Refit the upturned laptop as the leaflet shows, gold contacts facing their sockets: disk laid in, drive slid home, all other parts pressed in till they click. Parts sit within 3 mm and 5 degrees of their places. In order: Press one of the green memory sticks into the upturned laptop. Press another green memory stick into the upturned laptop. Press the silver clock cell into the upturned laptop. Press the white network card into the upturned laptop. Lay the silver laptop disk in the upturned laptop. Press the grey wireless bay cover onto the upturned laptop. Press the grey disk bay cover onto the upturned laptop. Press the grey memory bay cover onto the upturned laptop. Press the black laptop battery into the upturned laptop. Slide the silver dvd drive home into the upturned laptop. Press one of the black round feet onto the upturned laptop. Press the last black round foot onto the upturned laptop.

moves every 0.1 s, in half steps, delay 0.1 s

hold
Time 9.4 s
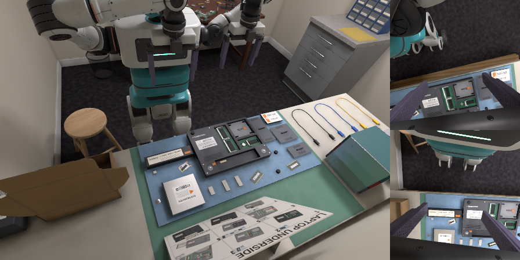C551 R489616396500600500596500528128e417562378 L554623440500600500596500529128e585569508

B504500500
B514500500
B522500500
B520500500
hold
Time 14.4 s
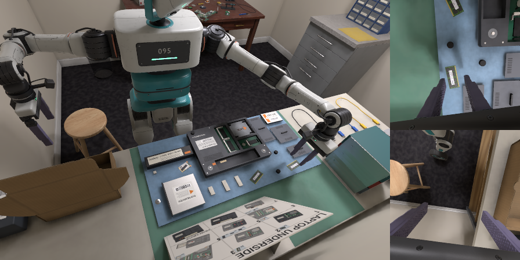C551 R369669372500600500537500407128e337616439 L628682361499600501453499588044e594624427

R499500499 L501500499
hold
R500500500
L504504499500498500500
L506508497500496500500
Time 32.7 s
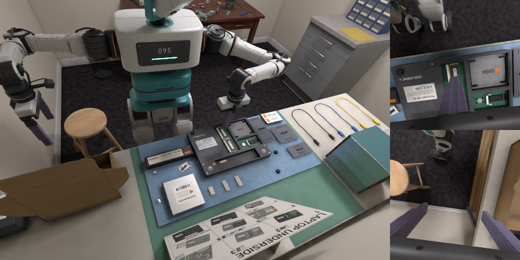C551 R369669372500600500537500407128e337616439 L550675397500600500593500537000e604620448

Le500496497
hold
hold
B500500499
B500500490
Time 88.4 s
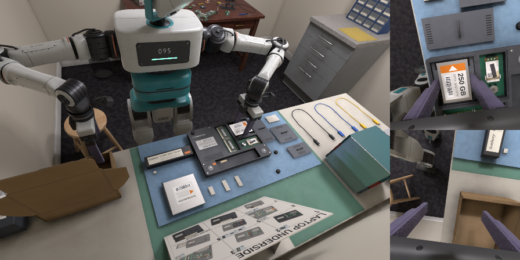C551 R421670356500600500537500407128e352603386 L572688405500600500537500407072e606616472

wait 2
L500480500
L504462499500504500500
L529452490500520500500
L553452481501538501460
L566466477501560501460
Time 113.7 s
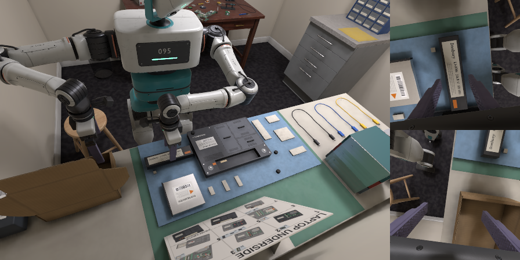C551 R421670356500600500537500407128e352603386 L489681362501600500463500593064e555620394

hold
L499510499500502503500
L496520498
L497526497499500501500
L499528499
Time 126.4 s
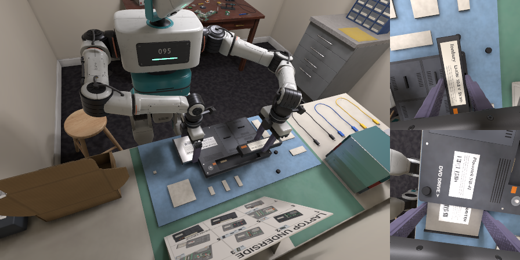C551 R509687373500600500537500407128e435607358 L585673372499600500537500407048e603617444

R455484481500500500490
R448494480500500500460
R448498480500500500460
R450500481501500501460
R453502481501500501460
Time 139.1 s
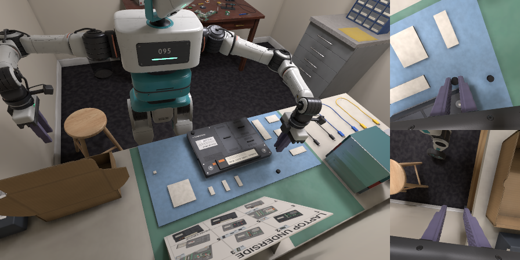C551 R371669365500600500537500407040e336614430 L609682375500600500512500401016e605618451

L418488486
L437512488
L463520493
L485514498
L496506501
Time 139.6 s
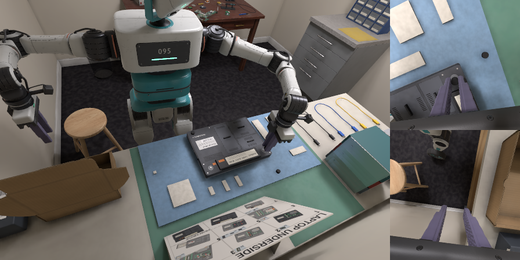C551 R371669365500600500537500407040e336614430 L594680373500600500512500401016e604618447

hold
L500500500
hold
L500506500
L500510500
L501512499
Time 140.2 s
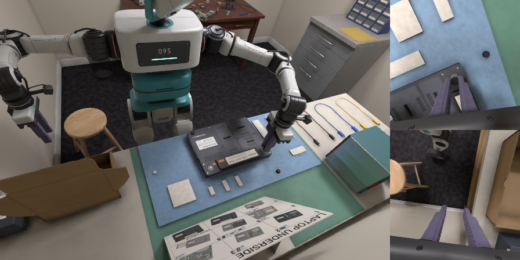C551 R371669365500600500537500407040e336614430 L594681373500600500512500401016e604619447

L501510499
L500510500
L500510503
L501510501
L500510500
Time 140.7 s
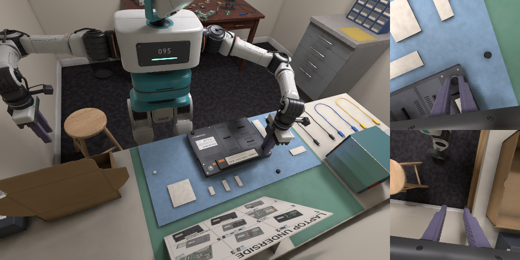C551 R371669365500600500537500407040e336614430 L594684373500600500512500401016e604620447

L500514500
L500518500
L500522500
L500524500
L500526500
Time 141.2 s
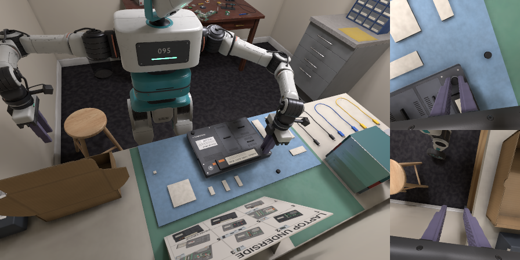C551 R371669365500600500537500407040e336614430 L594684373500600499512499401016e604620447

L500524500
L500514500
L500502500500500500511
L500500500500500500500
hold
hold
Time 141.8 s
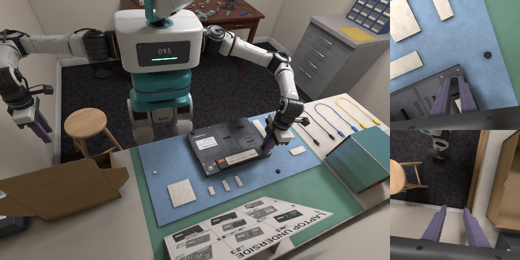C551 R371670365500600500537500407040e336614430 L594684373500600499512499401016e604620448

hold
hold
hold
hold
L503482494
L508466485e498484483
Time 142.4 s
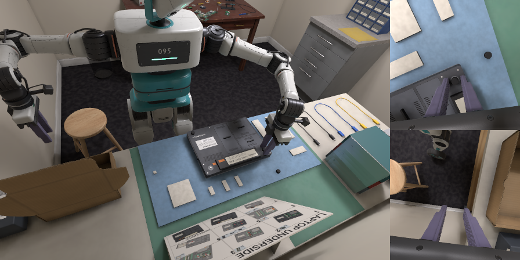C551 R371669365500600500537500407040e336614430 L594684373500600500512500401027e604620448

L527466458
L548476431500500500506
L554494420
L549508424
L534518446
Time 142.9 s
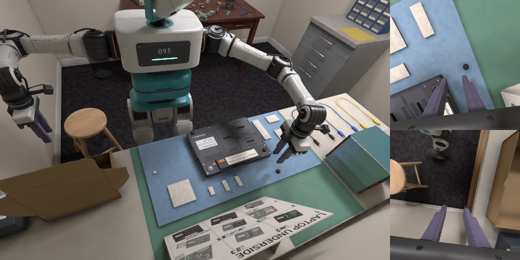C551 R371669365500600500537500407040e336614430 L605678355499600500512500401033e597617430

L519522471
L510516488
hold
hold
hold
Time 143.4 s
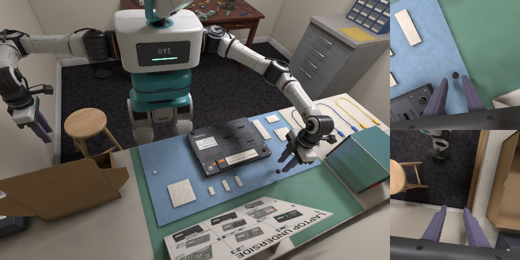C551 R371669365500600500537500407040e336614430 L608681351500600500512500401033e594618425

L500514500
L501528499
L500538497
L500540497
L500534500
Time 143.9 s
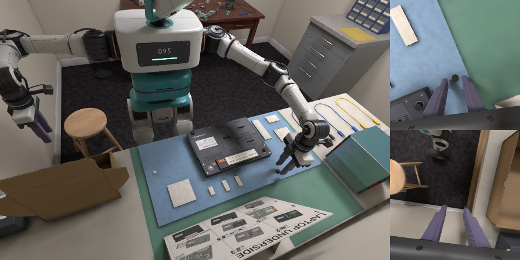C551 R371669365500600500537500407040e336614430 L608688351500600500512500401033e594620425

L500522500
hold
L499504499
L499500499500500500466
L500500500
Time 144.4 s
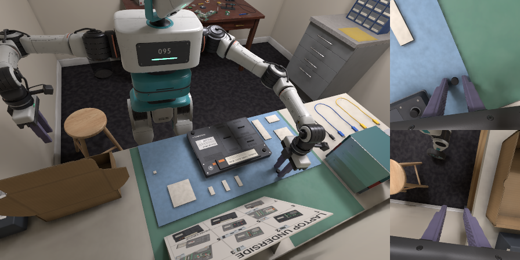C551 R371669365500600500537500407040e336614430 L608692351500600500512500401033e593622425

hold
hold
hold
hold
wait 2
L500480500
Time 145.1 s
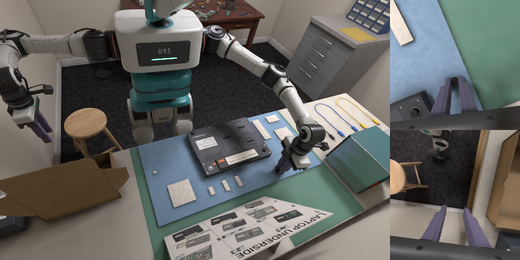C551 R371669365500600500537500407040e336614430 L608692351500600500512500401016e593622425

L497458500
L480438499
L455428498
L429440498
L410462497
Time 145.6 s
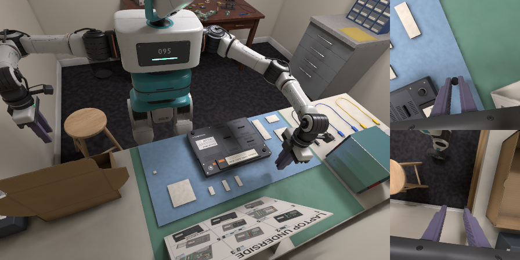C551 R371669365500600500537500407040e336614430 L601678350500600499512499401016e595618426

L398482496
L394492498
L393498496
L394500495
L395502496
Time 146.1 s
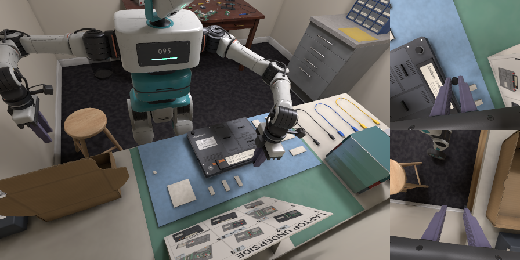C551 R371669365500600500537500407040e336614430 L573674349500600499512499401016e592618422

L394502498
L394502498
L395506496
L401514497
L412520497
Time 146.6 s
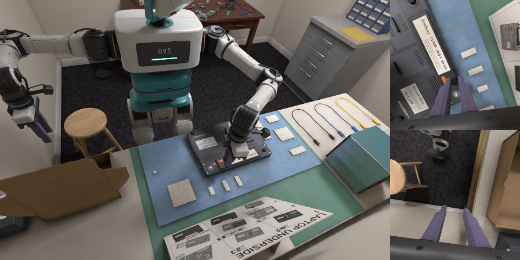C551 R371669365500600500537500407040e336614430 L543675348500600500512500401016e583620412

L439524496
L468524497
L489516500
L497506500
hold
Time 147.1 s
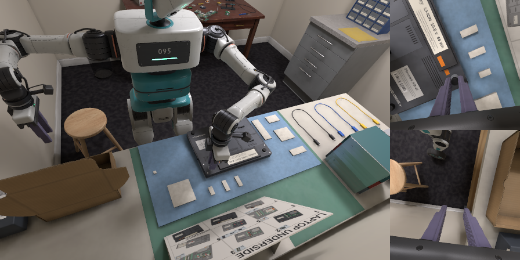C551 R371669365500600500537500407040e336614430 L532680348500600500512500401016e577623407

hold
L500506500
L500510500
L500512500
L500510500
L500510500
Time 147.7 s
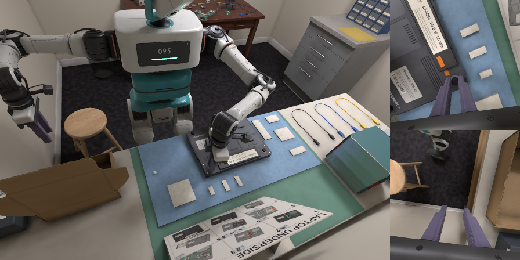C551 R371669365500600500537500407040e336614430 L531683348500600500512500401016e577624407

L500510500
L500512500
L500512500
L500514500
L500518500
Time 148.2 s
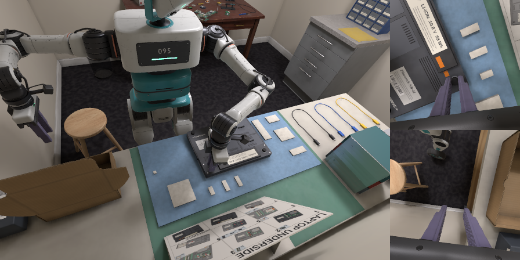C551 R371669365500600500537500407040e336614430 L531684348500600499512499401016e577625407

L500524500
L500526500
L500526500
hold
L500514500
L500504500503500500512
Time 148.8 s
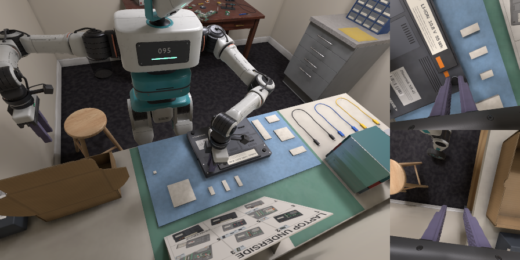C551 R371669365500600500537500407040e336614430 L532684348500600499512499401016e577625407

L500502500
hold
hold
L500500500
hold
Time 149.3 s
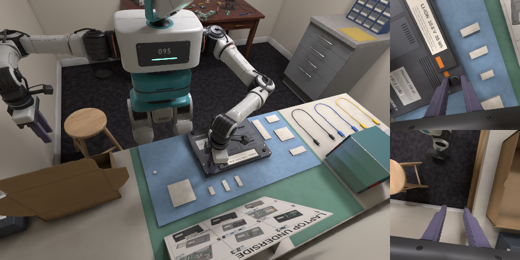C551 R371669365500600500537500407040e336614430 L532684348500600500512500401028e576625407

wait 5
L500486503
L498470507
L491452522
L484438539500500500532e518468508
L480436552e519458509
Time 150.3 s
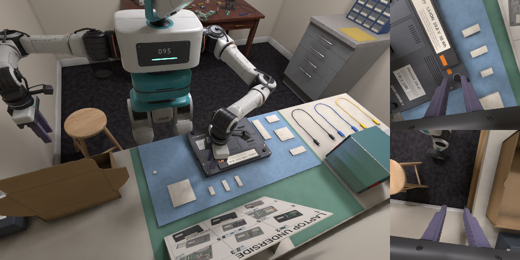C551 R371669365500600500537500407040e336614430 L531678350500600500512500401028e578623408

L477440560e522450512
L477446560e518446511
Re500504500 L478454556e515446510
L484468539e512456510
L491482525e505472506
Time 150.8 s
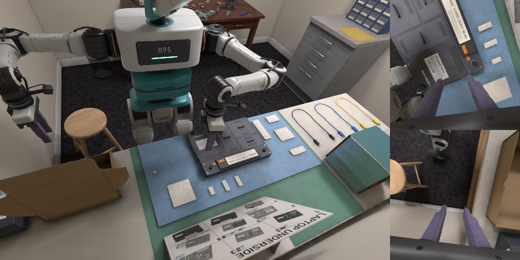C551 R371669365500600500537500407040e336613431 L525662365500600499512499401060e583609411

L495490513
L498496504
hold
hold
hold
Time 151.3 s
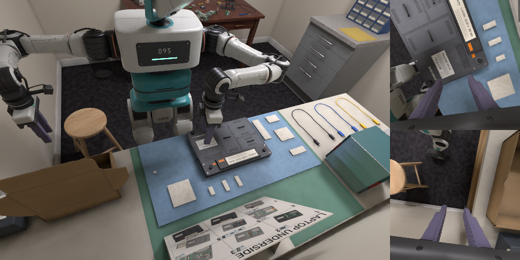C551 R371669365500600500537500407040e336614430 L523659369500600500512500401060e584605411

hold
hold
hold
hold
hold
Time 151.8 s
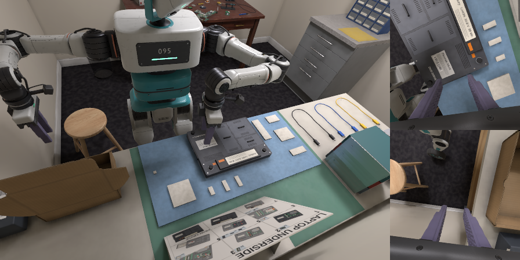C551 R371669365500600500537500407040e336614430 L523659369500600500512500401060e584605411

hold
hold
hold
hold
hold
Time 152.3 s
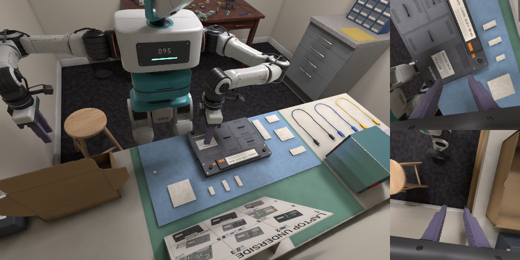C551 R371669365500600500537500407040e336614430 L523659369500600500512500401060e584605411

done
